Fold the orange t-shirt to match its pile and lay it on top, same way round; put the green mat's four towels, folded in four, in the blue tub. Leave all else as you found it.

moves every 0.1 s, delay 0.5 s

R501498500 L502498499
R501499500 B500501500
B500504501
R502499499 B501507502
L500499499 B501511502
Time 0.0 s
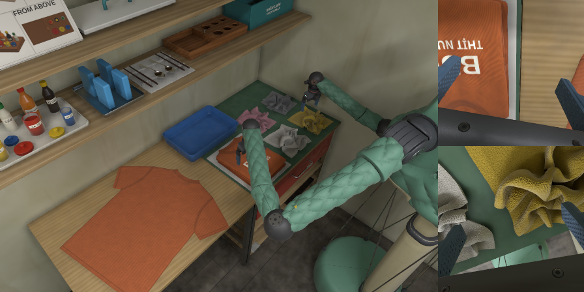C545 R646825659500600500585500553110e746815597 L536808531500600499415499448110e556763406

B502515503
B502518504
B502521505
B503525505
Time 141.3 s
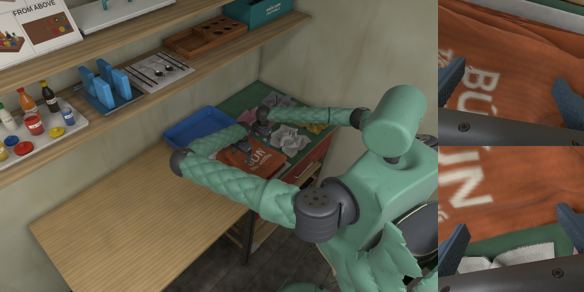C545 R560837591500600500429500570100e683765560 L529836559500600500429500570100e466735458

hold
L499499498
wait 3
R501503497 L501503498500501500500
R502508494 L503508497
R503512493 L505512496
R503514492e494506497 L505514496500500501500e509510508
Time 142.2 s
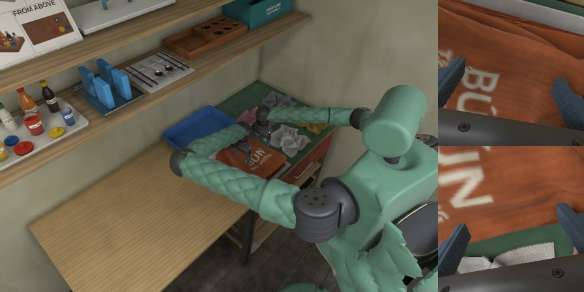C545 R560837590500600500429500571100e683765560 L529837559501600500429500570100e466736458

R504514492 L505513496e509509508
R503510494501500500500 L504510497e508509506
R502505496 L502506497
hold
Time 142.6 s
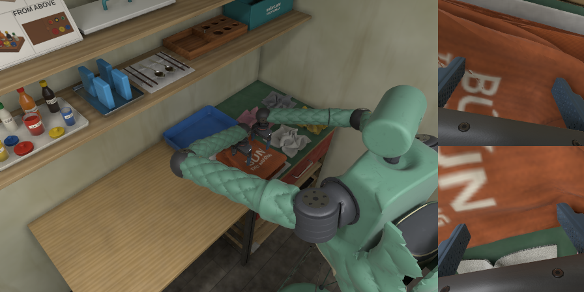C545 R561839589500600499429500571100e683766560 L530839558501600500429501571100e466737458

hold
hold
hold
hold
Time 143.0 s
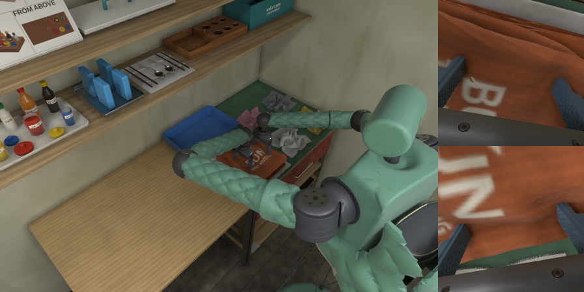C545 R562845587500600500429500571100e684768559 L532845557500600500429500571100e468739460

R499498499
hold
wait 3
R500499499 L500499499
R500501499 L500500499
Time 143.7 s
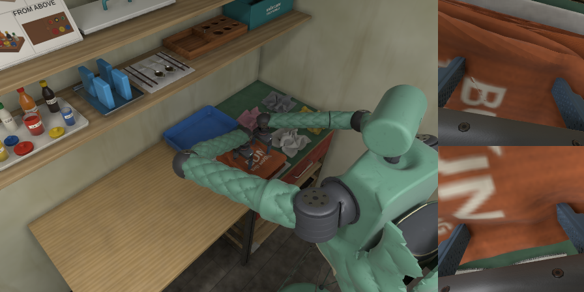C545 R562845587500600500429500571100e684768559 L532845557500600500429500571100e468739460

R500502499 L500501499
R500501498 L500502498
R500501498 L500502498
R500502499 L500501498
R500502499 L500501499
R500501499
L500500499
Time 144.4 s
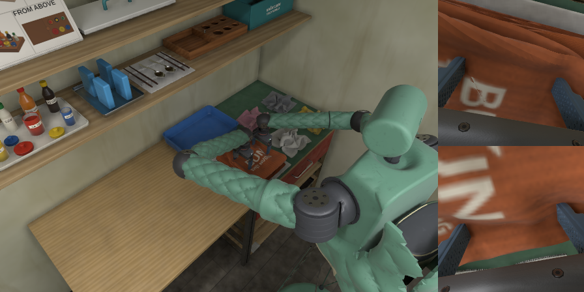C545 R562846587500600500429500571100e684768559 L532846557500600500429500571100e468740460

R500500499 L500500499
R500501499
L500501498
R500501499
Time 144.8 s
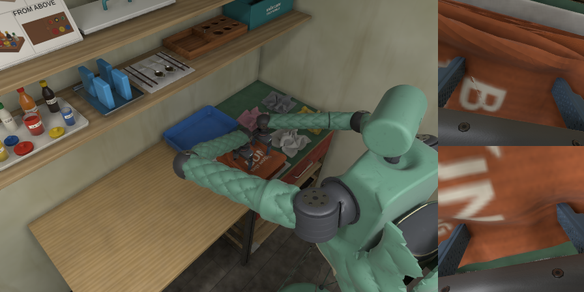C545 R562847587500600500429500571100e684769558 L532847557500600500429500571100e469740460

hold
L500500499
hold
hold
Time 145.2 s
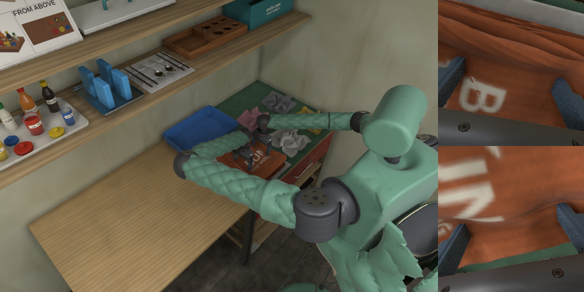C545 R562848587500600500429500571100e684769558 L532847557500600500429500571100e469741460

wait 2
R500501499 L500501499
hold
R500502499 L500501498
R500502499500500500492 L500501498500501500492
hold
L500502499
hold
R501501499500500500493 L501501498500500500493
R502502497 L502501497
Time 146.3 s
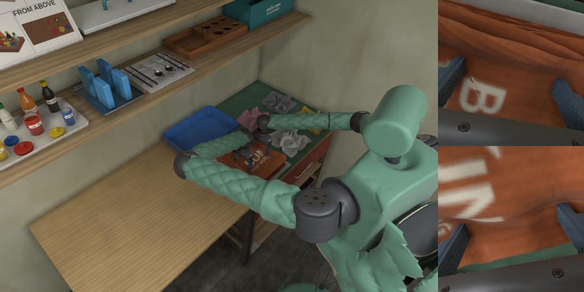C545 R562848587500600500429500571100e684769558 L532847557499600500429500571100e469741460

R503502496500500500492 L502502496500500500492
R503501496 L503501495
R503502496500500500492 L503501495500500499492
R504502495 L504502495
